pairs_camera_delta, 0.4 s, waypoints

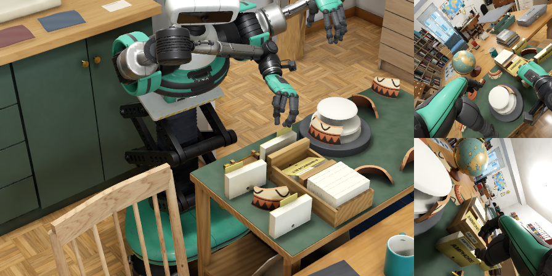R 220 -48 2007, -14 99 7, 59 14 -80, 26, tips 15 26 124, 23 67 126, 6 68 125, -10 41 60, -22 40 54. L 335 -313 2033, 1 82 57, -46 -50 73, 96, tips 15 12 123, 21 -106 124, 4 -106 125, -13 -107 122, -28 -104 102. Base. Camera 1235, -2 -82 -57

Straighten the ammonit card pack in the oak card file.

R: position x=+3 y=+22 z=-66 rotation rx=+12.6 ry=+25.1 rz=+0.5 grip=+43 thumb thumb_x=+0 thumb_y=-22 thumb_z=+0 index index_x=+0 index_y=+22 index_z=+0 middle middle_x=+1 middle_y=+21 middle_z=+0 ring ring_x=+0 ring_y=-2 ring_z=+6 little little_x=+0 little_y=-1 little_z=+5 | L: position x=+1 y=-1 z=+0 rotation rx=+0.2 ry=+0.1 rz=-0.1 | base forward=+0 left=+0 turn_left=+0.0
